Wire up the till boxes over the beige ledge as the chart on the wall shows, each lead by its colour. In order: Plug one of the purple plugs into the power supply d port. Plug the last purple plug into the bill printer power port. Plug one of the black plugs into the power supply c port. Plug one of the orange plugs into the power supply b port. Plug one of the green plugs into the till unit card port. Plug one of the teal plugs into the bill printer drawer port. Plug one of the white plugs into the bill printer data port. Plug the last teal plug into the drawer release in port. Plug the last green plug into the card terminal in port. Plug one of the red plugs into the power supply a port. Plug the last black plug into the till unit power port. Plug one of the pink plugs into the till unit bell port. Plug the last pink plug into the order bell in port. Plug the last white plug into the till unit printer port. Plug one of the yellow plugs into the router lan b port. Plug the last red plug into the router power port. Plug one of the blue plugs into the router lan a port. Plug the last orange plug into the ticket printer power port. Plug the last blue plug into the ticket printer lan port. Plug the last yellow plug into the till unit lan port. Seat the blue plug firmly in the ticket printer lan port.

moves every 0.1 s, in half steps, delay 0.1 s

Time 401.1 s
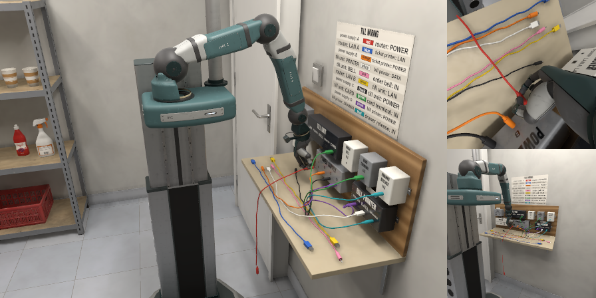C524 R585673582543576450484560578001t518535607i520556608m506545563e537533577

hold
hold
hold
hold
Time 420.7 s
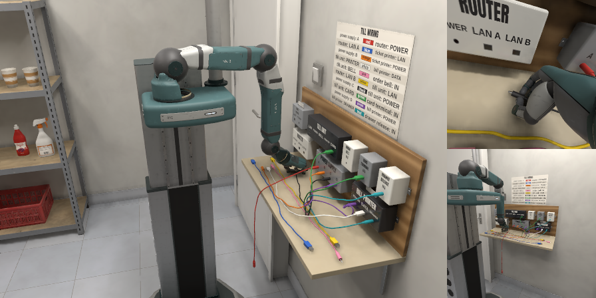C524 R578692613507589546599500485002t518534606i518557608m507544571e537560586

Rt500502499
Rm500500498
hold
hold
Rt501504498i501496498m500500499
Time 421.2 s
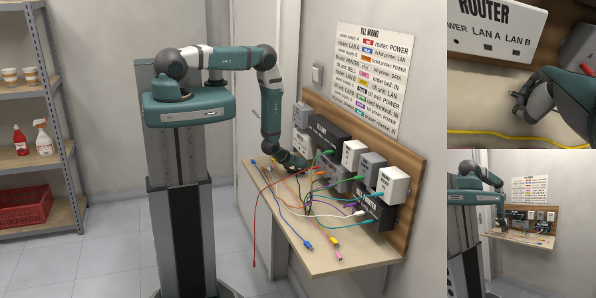C524 R578692613507589546599500485001t518534606i518557608m507544569e537560586

Rt501506498i501494497m500500498
Rt501507497i501493496m500500497
R500498500m500500497
R500482500i501493497m500500497
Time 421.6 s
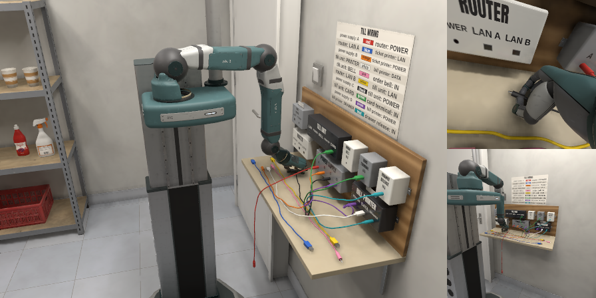C524 R578692613507589546599500485000t518535606i519556607m507544566e537560586

R497464499501502502500m500501498
R490454493506510508500m500501498
R481454487510518517500
R478460486512524523500
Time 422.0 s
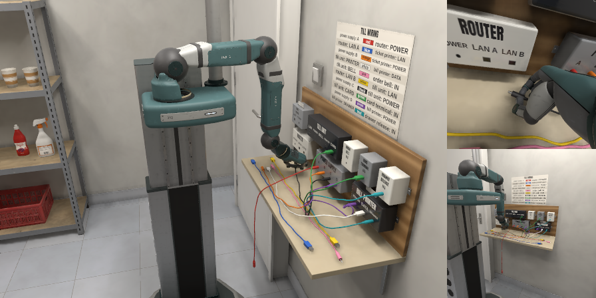C524 R576685612505588548598505480001t518535606i519556608m507545563e537553586

R478468486514526522500t501508496i502493496
R480470485513526520500t500507497i501493496
R482468484512526521500
R486464484510528522500i501493496
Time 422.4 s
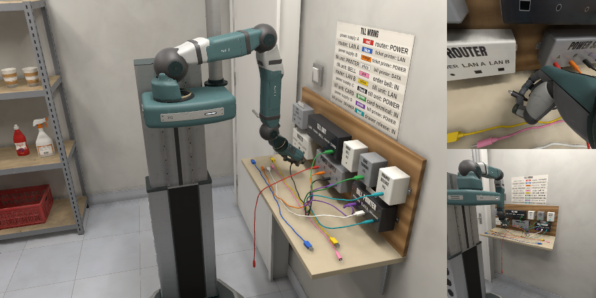C524 R572677608502583556590523463001t518535606i519556608m507545563e536542585

R489460485510528522500t501507497
R492456486510528522500t501508496
R494452485509530520500t501507497
R497450484509530520500
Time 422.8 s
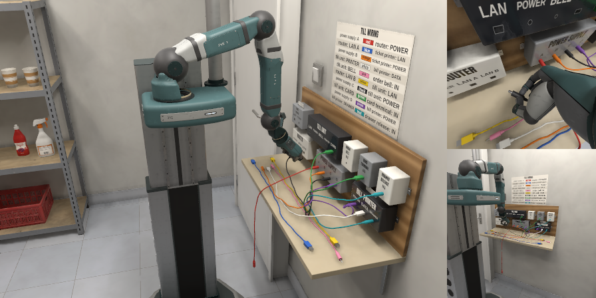C524 R570668606501579562575540448001t518535606i519556608m507545563e534531582

R497452484506530519500
R500452485506530519500t501508496
R502454484506530519500t501507497
R505458482505530517500t501508496
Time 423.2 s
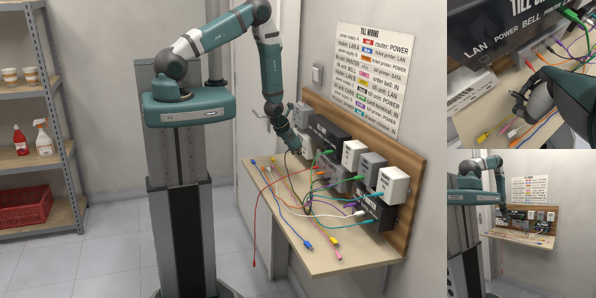C524 R570656602506575566552554434001t518535606i519556608m507545563e529517578

R507462482505530517500t501507497
R509466481504532518500
R513468481504532518500
R522468480503532516500
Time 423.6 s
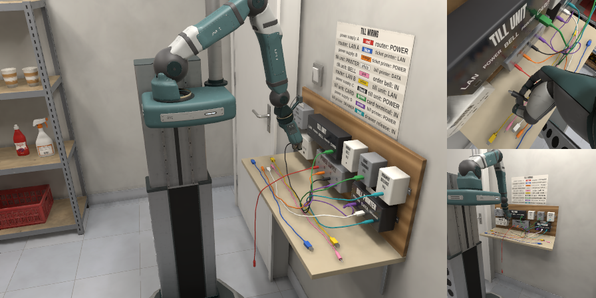C524 R571649598511574566531561427001t518535606i519556608m507545563e527511576

R529470483502530514500
R538482492502520510500
R542492501500510504500
R528498503t501508496i502492495
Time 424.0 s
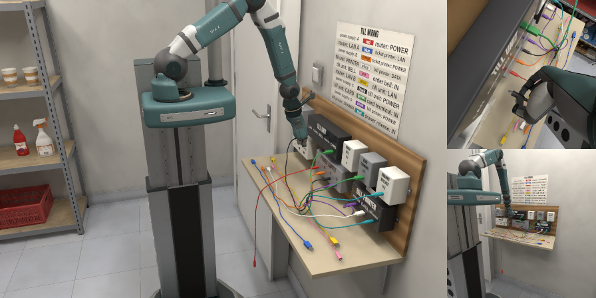C524 R579644596517574565512564424001t518535606i519556608m507545563e526508573

Rt501507497i502493496
Ri501493496
hold
hold
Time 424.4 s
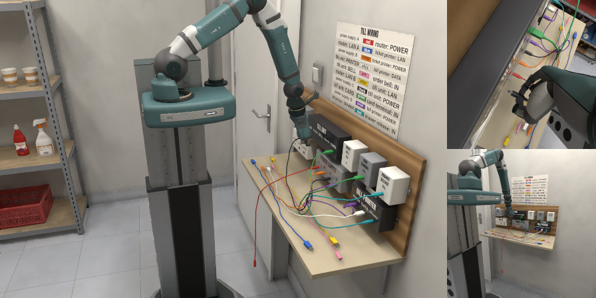C524 R581644596517574565511564424001t518535606i519556608m507545563e526509573

hold
R500498500
hold
hold
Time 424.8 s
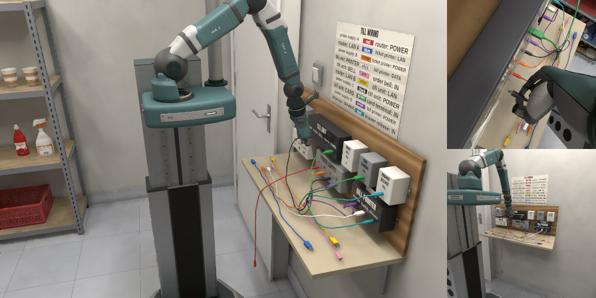C524 R581644596517574565511564424001t518535606i519556608m507545563e526509573

hold
hold
R507500501500500496500
R513498501502498490500
R515498500
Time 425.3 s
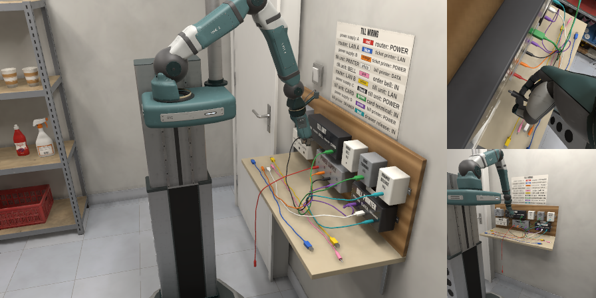C524 R582644596518574565513564424001t518535606i519556608m507545563e526509573

R512500501500498496500
R510500502
R507500501
R507498501
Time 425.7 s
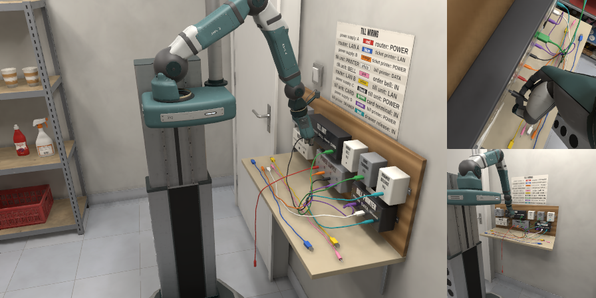C524 R584644597519573566515564425001t518535606i519556608m507545563e527510573

R507498501i502492495
Rt501509496i502491494
Rt501511495i502489493
Rt502512494i502488492
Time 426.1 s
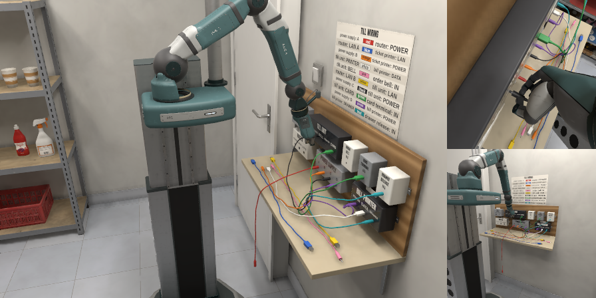C524 R585644596520573566515564425000t518535606i519556608m507545563e527510573

Rt502513493i502486491
Rt503514492i501484488
Ri502485489
Rt503515492
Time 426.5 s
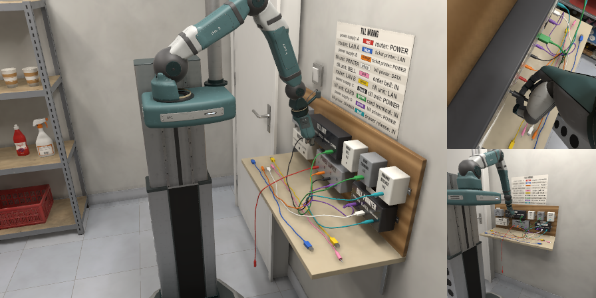C524 R585644597520573566515564425000t517535606i519556608m507545563e527510573

R504500500t503520488i504481485
Ri504480485
R507500501t504521487
R510500502
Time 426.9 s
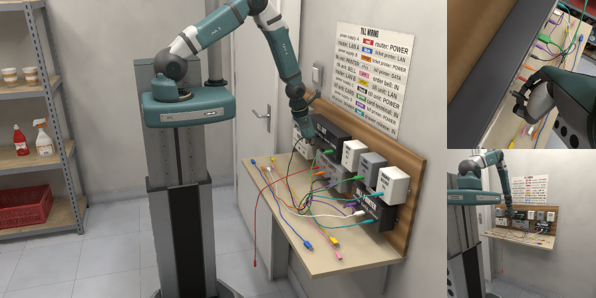C524 R585644597519573566516564425000t517536606i519556608m507545563e527510573

R512498501
R512498503
R515500504
R515500504
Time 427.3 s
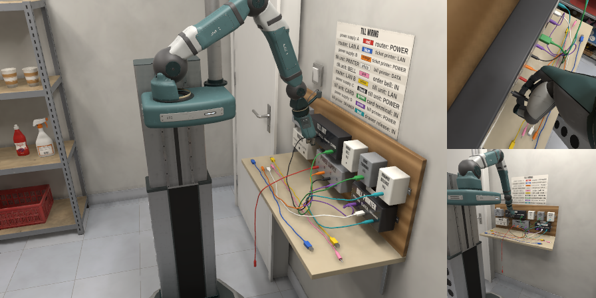C524 R586644597519573566515564425000t516536606i519556608m507545563e528511573

R517498503
R519498504
R522498505
R523498507
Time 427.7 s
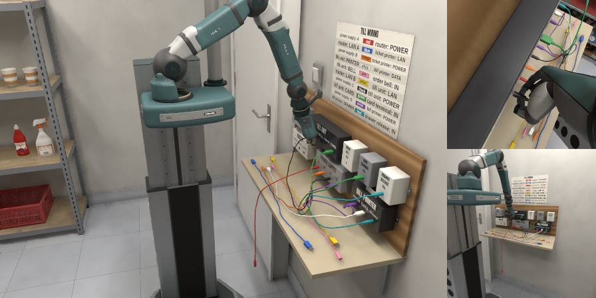C524 R587644597519573566515564425000t515536606i519556608m507545563e528511573

R525498507
R522498505
hold
hold
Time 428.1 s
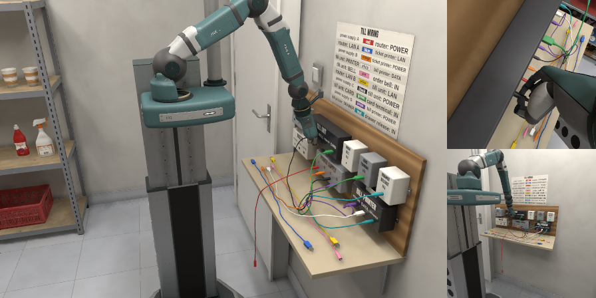C524 R588644597519573566515564425000t515536606i519556608m507545563e528512573

R515498504
R507498501
R500500500
R493500499
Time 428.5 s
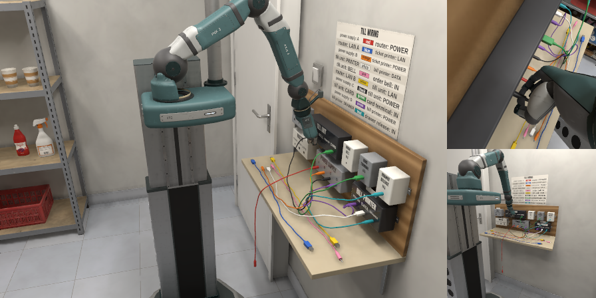C524 R588644597520573566515564425000t515536606i519556608m507545563e528512573

hold
Rt503520487i504481486
Rt502518489i503483488m500500499
Rt502514492i503486491
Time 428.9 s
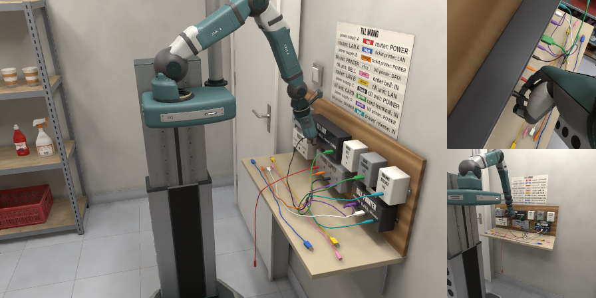C524 R587644597520573566516564425000t517536606i519556608m507545563e528511573

Rt502516490i503484489
Rt502514492i503486491
Rt501507496i501492496
Rt501500500i501500500
Rt500498500i500502500
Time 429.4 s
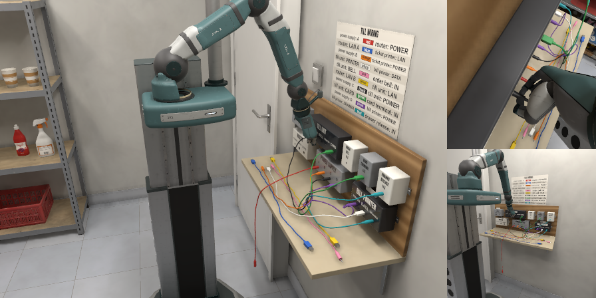C524 R587644597519573566515564425000t517535606i518556609m507545562e528511573

Rt500496501i500504500
Rt500493501i499509499m500499503
Rt500493501m500499506
Rt500498499i499504499
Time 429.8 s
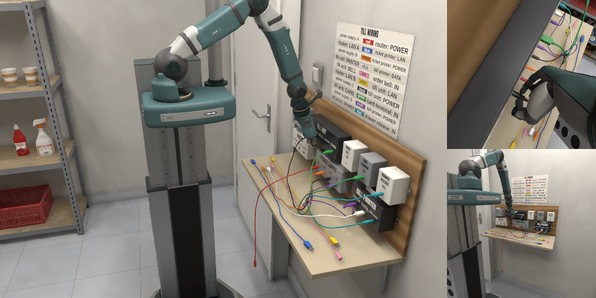C524 R587644597520573566515564425011t517528607i518564608m507544565e528511573

Rt501501499m500500506
Rt501502499m499500506
Rm499500505
R497490493m500500503
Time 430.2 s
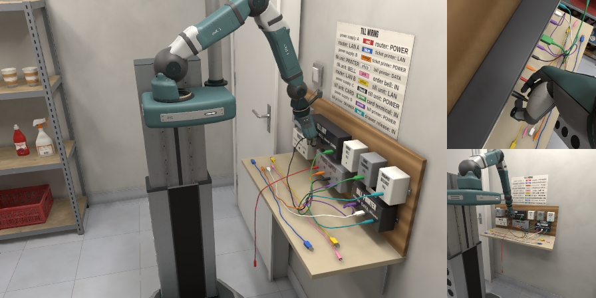C524 R587644597520573566515564425010t517529606i518565608m506544572e528511573

R492474477500504500500m500500502
R480468461498498496500
R463472451496484491500
R447480440492476486500
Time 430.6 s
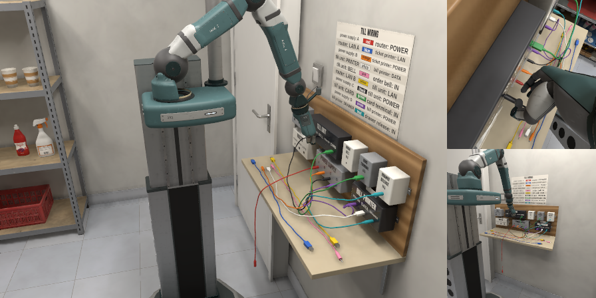C524 R584639591520573565518563424010t518530606i518565608m506543574e525507570

R434484431488472483500
R427486425486472482500
R425488424484474483500
R430488430484474483500
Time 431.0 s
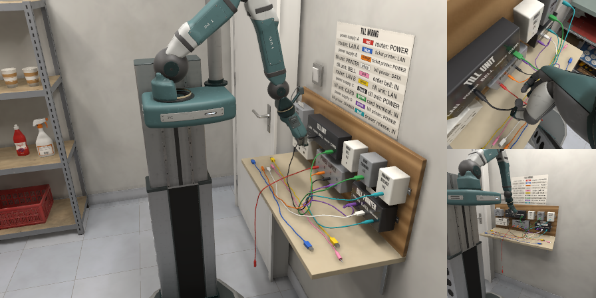C524 R569636576516576562541552425010t518530606i518565608m506543574e520499562

R438490440482474484500
R456494456484480489500
R481496478
R495500493497498499500
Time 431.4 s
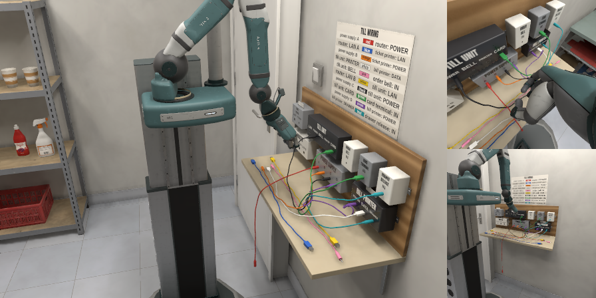C524 R558634565515582556557539428010t518530606i518565608m506543574e517495555

hold
hold
B500500503
B500500511
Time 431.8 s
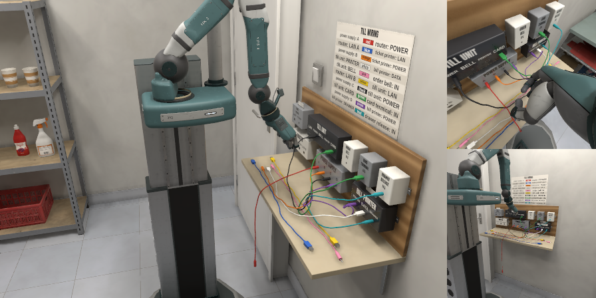C524 R558634564515582556558539428010t518530606i518565608m506543574e517495554

B500500524
R501500502 B500500536
B500500547
R501500502 B500500557
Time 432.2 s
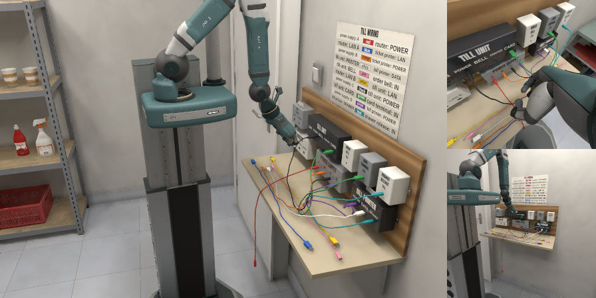C524 R558634575509582557564539434010t518530606i518565608m506543574e518495560

R499498503500500500500 B500500565
B500500571
B500500575
R500500500 B500500578
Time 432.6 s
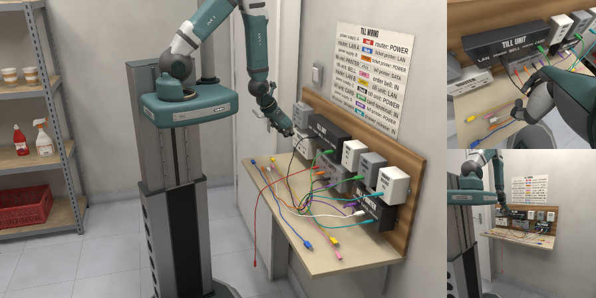C524 R554634596497582558577539449010t518530606i518565608m506543574e518494574

B500500577
B500500575
B500500571
B500500565
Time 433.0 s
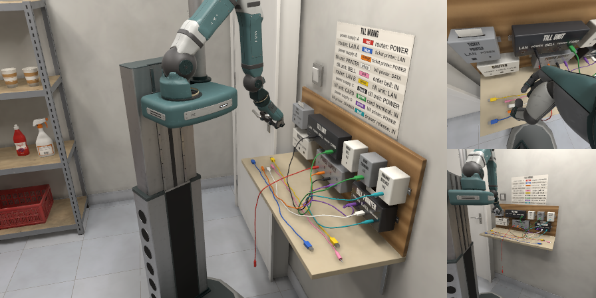C524 R546634616485582556585539465010t518530606i518565608m506543574e516494585

B500500558
B500500548
R499500498 B500500537
B500500525
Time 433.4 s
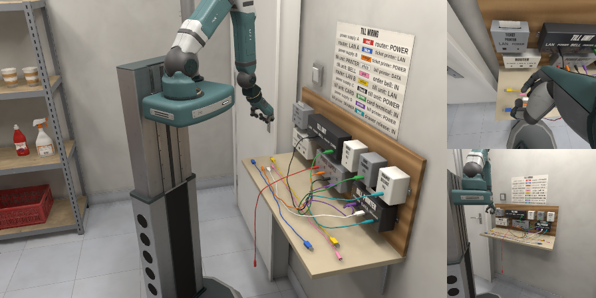C524 R537634630476582553590539480010t518530606i518565608m506543574e512494595

R501500497 B500500513
hold
hold
R501504497 B500500500
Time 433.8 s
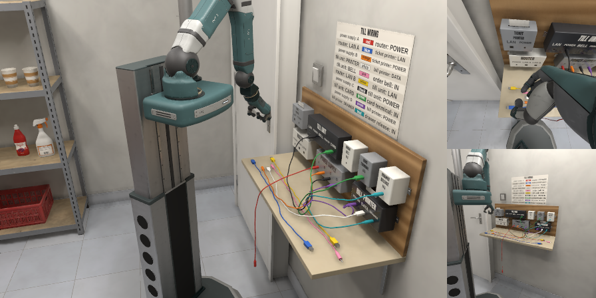C524 R535634632475582552591539483010t518530606i518565608m506543574e511495598

R509524491498494495500
R518546486497490488500
R527566482495486485500
R533578475495484483500
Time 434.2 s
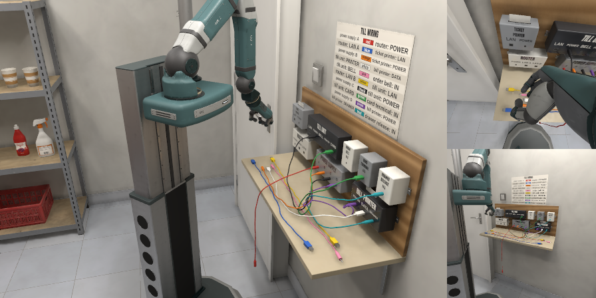C524 R538641630477584549593534487010t518530606i518565608m506543574e515499600

R534584472494482481500
R533584470493482479500
R533582470491482480500
R535582471491484480500
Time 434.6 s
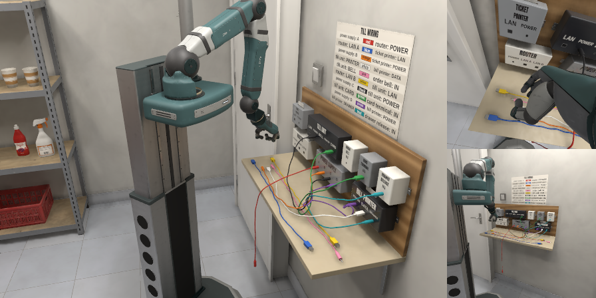C524 R545660625483589541598519499010t518530606i518565608m506543574e529518603

R535582471490484478500
R534582472488484479500
R528572474490486483500
R523558479491488484500
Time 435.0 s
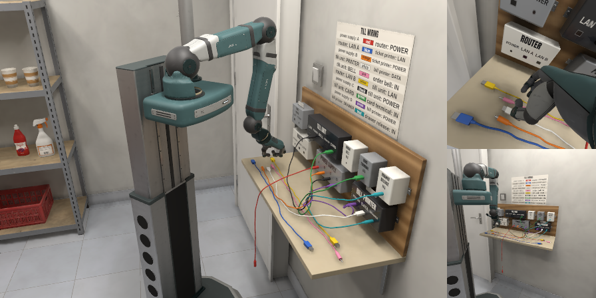C524 R552678619492594533599505510010t518530606i518565608m506543574e538538602

R513532485
R506510493
R501500497500500500500
hold
R499500503t500502500i500499500
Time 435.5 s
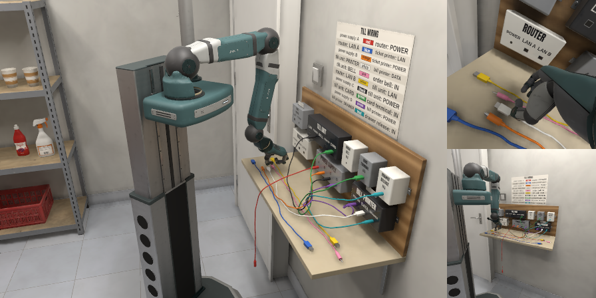C524 R555684617496596529599500514010t518530606i518565608m506543574e541547600

R495504522502496499500t500504499i500497499m500500499
R491508543505492498500t500502500i500497500m500500501
R488512558507490497500t500504498i501495498m500500499
R487516558507490497500t500500501i500499501m500500501
